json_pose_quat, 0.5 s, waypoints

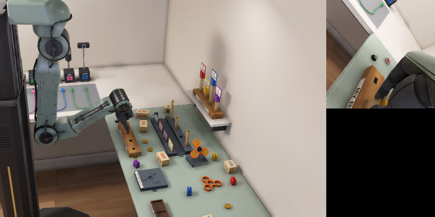R 377 150 844, 32 3 -95, -9 100 0, 2, tips 20 40 148, 22 69 150, 8 54 75, -14 52 68. Base. Camera 259 -1563 1945, 14 85 -50, 99 -13 6
{"arm": {"position": [0.377, 0.150, 0.844], "rotation": [0.164, -0.045, 0.985, 0.009], "gripper": 0.002, "thumb": [0.020, 0.040, 0.148], "index": [0.022, 0.069, 0.150], "middle": [0.008, 0.054, 0.075], "ring": [-0.014, 0.052, 0.068]}, "base": [0.000, 0.000, 0.000]}

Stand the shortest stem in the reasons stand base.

{"arm": {"position": [0.377, 0.150, 0.832], "rotation": [0.164, -0.038, 0.986, 0.007], "gripper": 0.000, "thumb": [0.023, 0.060, 0.141], "index": [0.025, 0.049, 0.142]}}
